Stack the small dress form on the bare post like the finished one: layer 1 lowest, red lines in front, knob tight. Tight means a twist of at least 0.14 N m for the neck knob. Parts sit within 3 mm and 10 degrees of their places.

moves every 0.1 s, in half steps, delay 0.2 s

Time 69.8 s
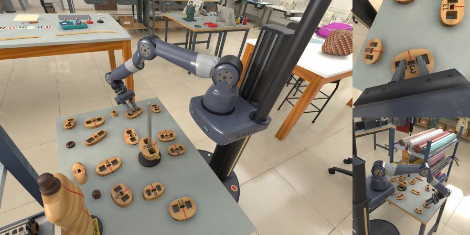C541 R453669461555575463443501418033e478570458

hold
hold
R502498500500500500467
hold
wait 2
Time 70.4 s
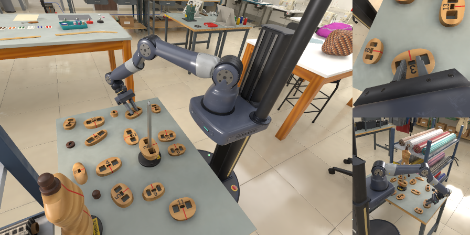C541 R453669461555575463443501418027e479570458

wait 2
R502484500
R502462500
R505438489500496500500
R509418473500490500500
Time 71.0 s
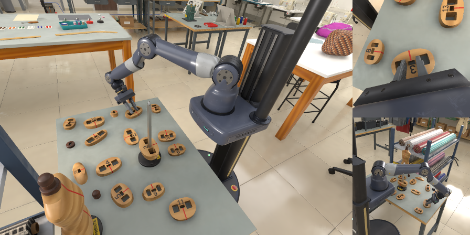C541 R453667461555575463443501418027e479569458

R514408456500482498500
R519410445500476498500
R523416441500474498500
R524416436500474498500
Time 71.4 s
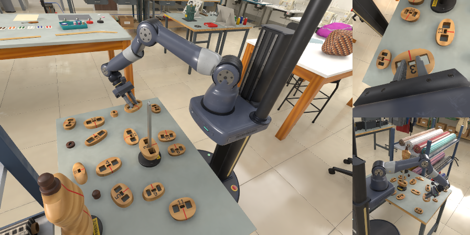C541 R455650454559575468451501413027e479552453

R524416436498474498500
R522416439498474498500
R524418438500474498500
R524418438500474498500
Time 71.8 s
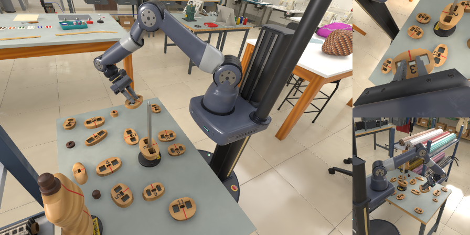C541 R460632441564574480470501405027e483534440

R526418438498474498500
R526420438498474500500
R526420438500474500500
R524420438500474498500
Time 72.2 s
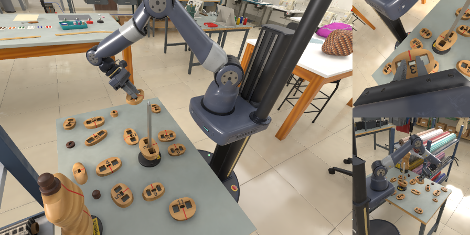C541 R465614427567574493489500401027e490520428

R524420438498474498500
R526420438498474500500
R530424438498474500500
R534428433498472500500
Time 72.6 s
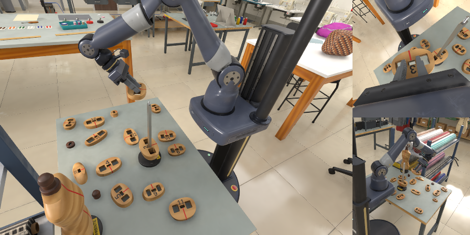C541 R471595412567574508512500401027e502506414

R533438429500472500500
R536450423500472500500
R540470418500474500500
R544490416502474502500
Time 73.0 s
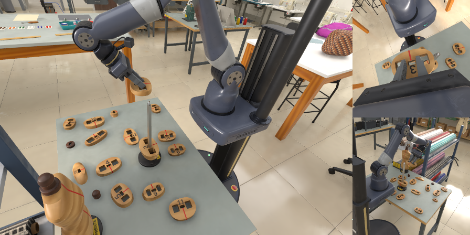C541 R478582396563574522533500406027e513500405

R534514435502480502500
R518532465
R505532491498498500500
hold
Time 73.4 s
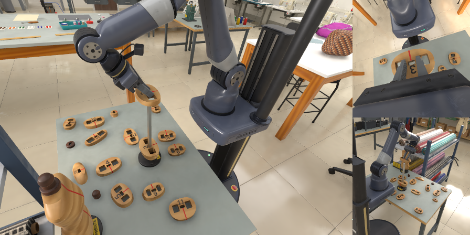C541 R485582382558574532546502411027e517499398

hold
hold
hold
hold
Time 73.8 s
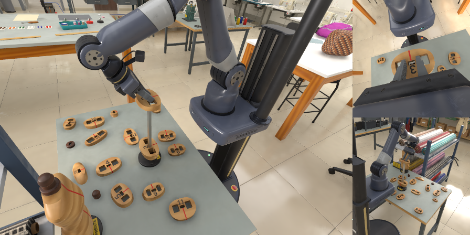C541 R485586382558575532547501412027e516500397

R501500504
R501500506
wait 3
R502502502
R502506502
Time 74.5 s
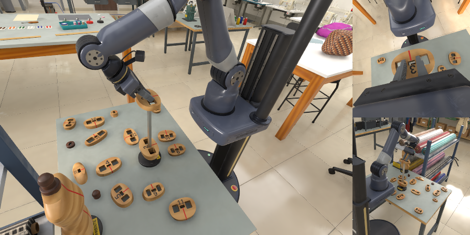C541 R485586382558575532547501412027e516500397

R502510502
R500510500
R500510500
R500510502
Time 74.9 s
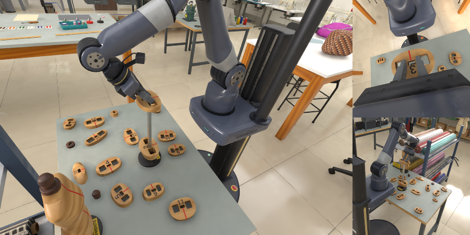C541 R485588382558575532547501412027e515500397

R502510502
R502510502
R500510502
R500508502
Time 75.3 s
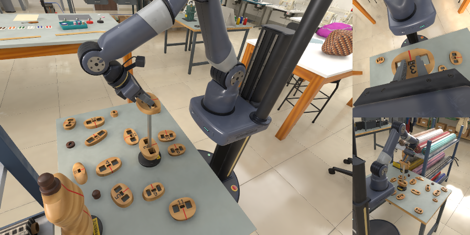C541 R485590382558575532547501412027e514501396

hold
hold
hold
R502522502
R502548502
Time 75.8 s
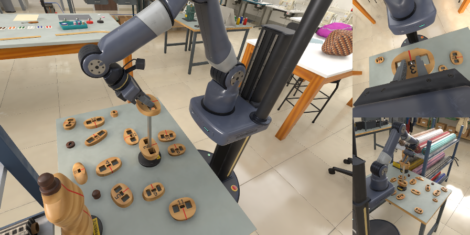C541 R485592382558575532547501412027e514502396

R500574502502500500500
R500592502
R500600502
R500602502
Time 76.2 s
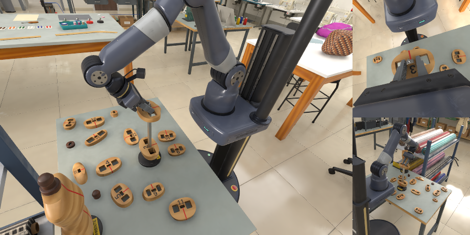C541 R485601382558574532547502412027e509506394

R500602502
R500602500
R500598500
R500594502
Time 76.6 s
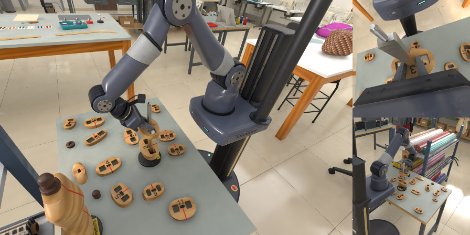C541 R485624382559574533547502412027e499517388

R500572502
R500548502
R500528502
R500514502
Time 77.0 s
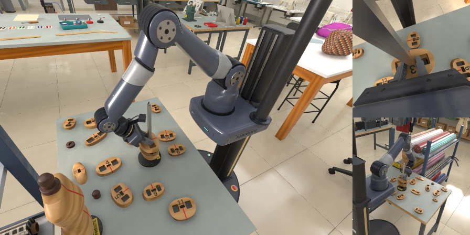C541 R485644382559574533547502412027e491530384

R502504502
hold
hold
R500500502500500500510
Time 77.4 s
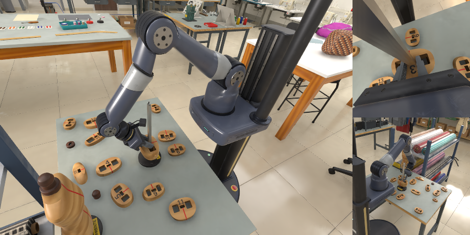C541 R485648382558575532547502412027e490533384

R500500502500500500506
hold
hold
R502498500
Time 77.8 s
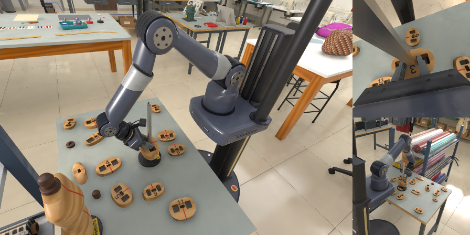C541 R484648382558575532547502412033e490533384

hold
R498494500
R487482496
R474468487
R459454479500506500500
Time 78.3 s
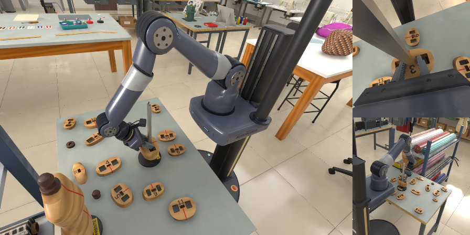C541 R484648382558575532547502412033e490533384

R447452477500516500500
R450474484498526500500
R461502493498534500500
R466516498500538502500
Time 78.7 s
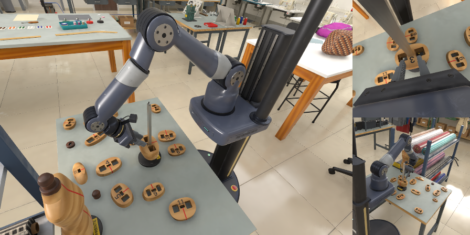C541 R476639377560575529542502409033e490532385

R466518498500538502500
R465518496498538502500
R465518496498538500500
R466518498498538500500
